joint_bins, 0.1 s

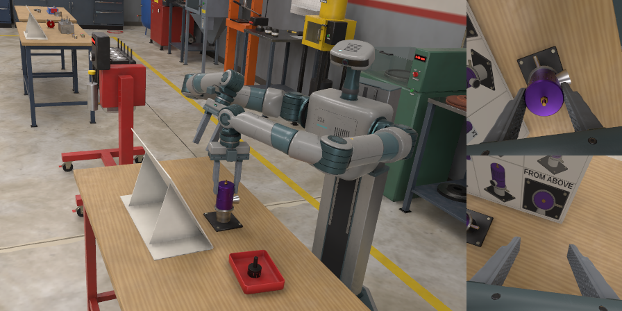R joints 94 60 -67 136 -96 104 81, 512 -308 194, 43 -7 -90, -16 -99 0, 80. L joints 96 4 -84 81 -85 97 -43, 601 -87 123, 0 0 -100, -86 52 0, 57. Torso joints 627. Base. Camera 1651 908 850, -68 -63 -38, -70 71 8

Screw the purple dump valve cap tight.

128 128 128 128 128 128 128 159 127 128 129 129 127 129 86 94 128 128 128 128
